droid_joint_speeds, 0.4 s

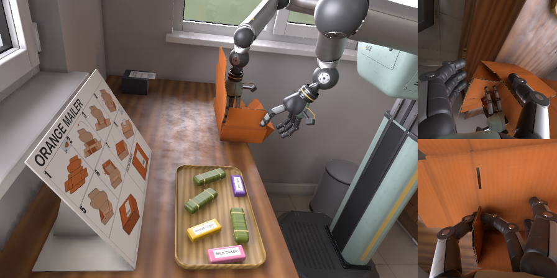R joints 97 27 -122 93 -66 1 61, 542 -202 823, 2 -11 -99, -6 99 -11, 0, tips 0 -21 143, 23 80 144, 0 -7 140, -23 79 144. L joints 99 10 -117 133 -73 -38 51, 407 30 886, 46 -12 -88, 85 35 40, 79, tips 0 49 145, 23 -48 146, 0 -47 147, -23 -48 146. Torso joints 733. Base. Camera 701 893 1336, -7 -85 -52, -99 1 12

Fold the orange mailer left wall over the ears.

[0.00, 0.00, 0.00, 0.00, 0.00, 0.00, 0.00, 1.00, 0.000, 0.000, 0.000, 0.000, 0.000, 0.000, 0.000, 0.000, 0.000, 0.000, 0.000, 0.000, -0.04, -0.14, 0.11, -0.43, -0.08, 0.23, -0.42, 0.38, 0.000, 0.000, 0.000, 0.000, 0.000, 0.000, 0.000, 0.000, 0.000, 0.000, 0.000, 0.000, -0.001, 0.000, 0.000, 0.000]
